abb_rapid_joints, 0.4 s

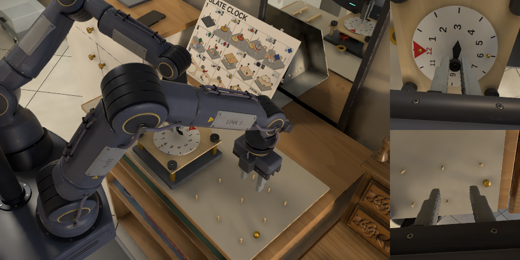R joints 15 21 -7 92 -19 61 -13, 446 -402 141, 0 0 -100, 1 -100 0, 40. L joints -21 58 38 80 -46 75 -18, 426 -119 130, 0 0 -100, -100 -1 0, 15. Torso joints 481. Base. Camera -46 -748 914, 46 53 -71, 76 -65 1
T_ROB_R: MoveAbsJ [15.3,21.0,-6.5,92.1,-18.8,60.5,-13.3], vmax, fine, tool0;
T_ROB_R: g_MoveTo 40.1;
T_ROB_L: MoveAbsJ [-21.3,57.7,37.6,79.6,-46.4,74.6,-18.3], vmax, fine, tool0;
T_ROB_L: g_MoveTo 14.9;
Set_torso [480.9];
Set_base [0.0,0.0,0.0];

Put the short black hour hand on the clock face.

T_ROB_L: MoveAbsJ [-21.2,58.2,37.0,80.2,-46.7,73.5,-17.7], vmax, fine, tool0;
T_ROB_L: g_MoveTo 0.2;
Set_base [0.0,-0.1,0.0];
